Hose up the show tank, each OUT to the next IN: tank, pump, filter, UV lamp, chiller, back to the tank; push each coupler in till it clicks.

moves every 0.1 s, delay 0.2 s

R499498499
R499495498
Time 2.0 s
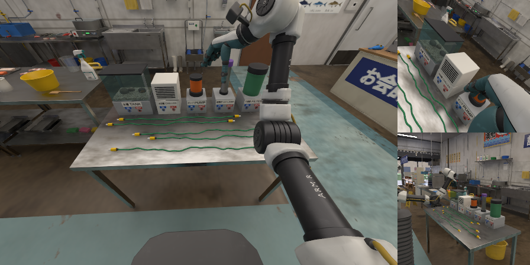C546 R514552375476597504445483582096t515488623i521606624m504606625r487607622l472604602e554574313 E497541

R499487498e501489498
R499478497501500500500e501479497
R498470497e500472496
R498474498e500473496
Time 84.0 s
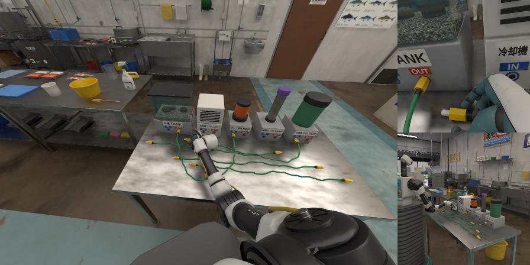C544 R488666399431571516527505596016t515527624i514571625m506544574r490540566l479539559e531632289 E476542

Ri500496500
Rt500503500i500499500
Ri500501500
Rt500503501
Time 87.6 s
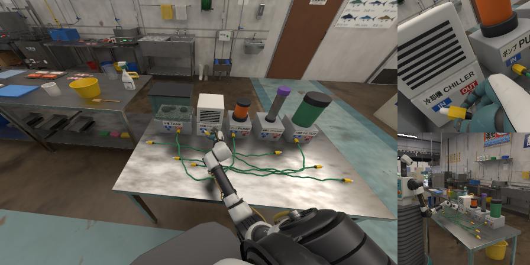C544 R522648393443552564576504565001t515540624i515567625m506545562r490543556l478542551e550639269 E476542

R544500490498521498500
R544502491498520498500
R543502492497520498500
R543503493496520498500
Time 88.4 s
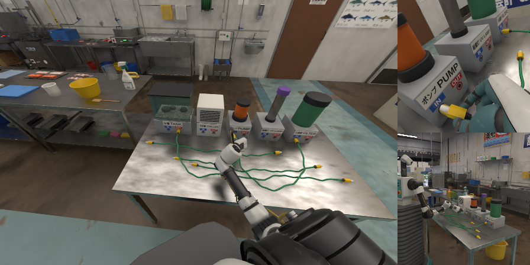C544 R557650387485558580599502517001t517540624i515567625m506545562r490543556l478542551e561637269 E476542

R529509506490518499500
R522509509489514499500
R515508512489507500500t496523490
R508506510492502501500
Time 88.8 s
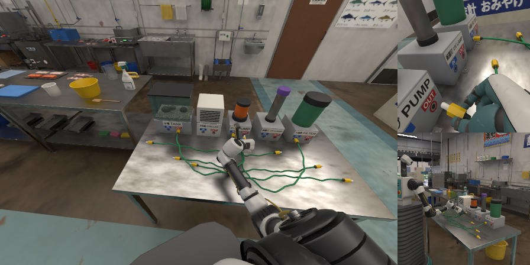C544 R573655389509569572599500487001t519540624i515566625m506545562r490543556l478542551e560633281 E476542

R503502505496500501500
hold
hold
hold
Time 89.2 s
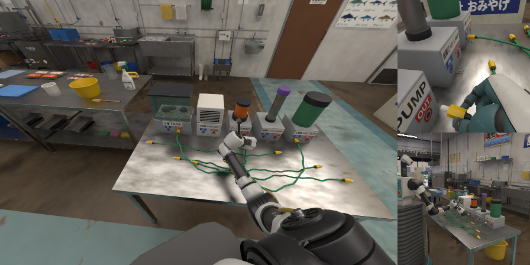C544 R576658392511575565599500484001t517540624i515567625m506545562r490543556l478542551e559632286 E476542

R497499502498497500500
R496501504496495500500
R496501507495493500500
R497500508495492500500
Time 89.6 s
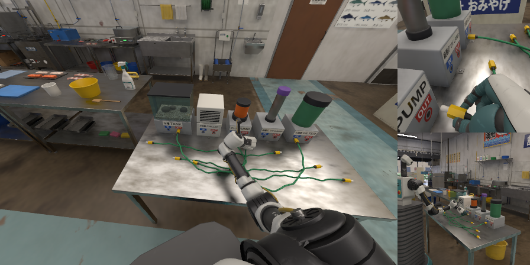C544 R576658392510576564599500485001t517540624i515567625m506545562r490543556l478542551e559632286 E476542

R498499508496494501500
R500498506497496500500
R500498506499498500500
R500498506
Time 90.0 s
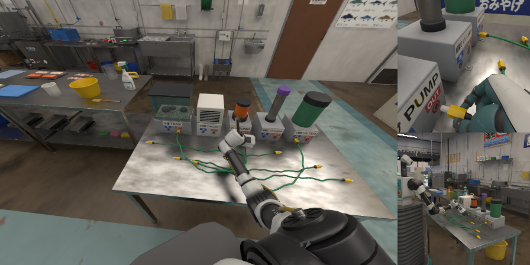C544 R575659395503581559600500494001t517540624i515567625m506545562r490543556l478542551e558630289 E476542

R499498506
R499497505
R499497505
R499496506
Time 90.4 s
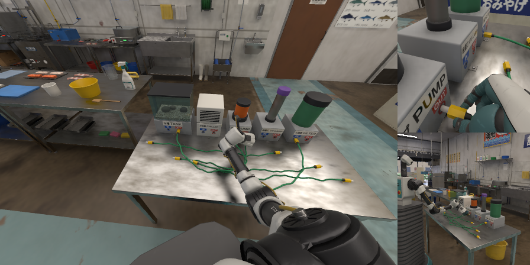C544 R575659398503581559600500495001t516540624i515567625m506545562r490543556l478542551e557629291 E476542

R498496507
R498496507
R498497507
hold
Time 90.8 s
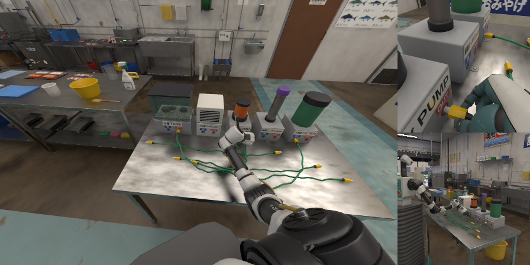C544 R575659400503581558600500495001t515540624i515567625m506545562r490543556l478542551e556628294 E476542

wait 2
Rt504531484i506467486
R497499504t505535480i507463482
R497499505t506536480i507462482
R497498506
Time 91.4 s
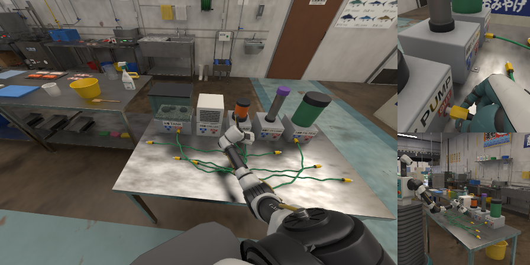C544 R575658400504581558600499495000t513541624i515567625m506545562r490543556l478542551e556628294 E476542

R498497507
R498498506
hold
hold
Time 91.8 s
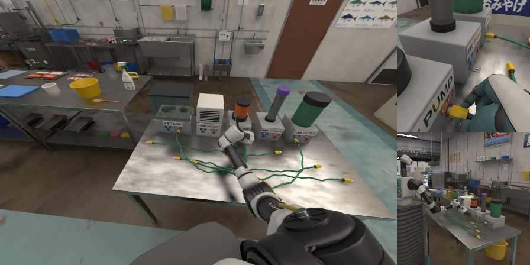C544 R575659401504581558600499495000t513541624i515567625m506545562r490543556l478542551e555628295 E476542

hold
R498498502t504528487i505470489
R499498500t502510497i502489498
Rt499499500i498501500
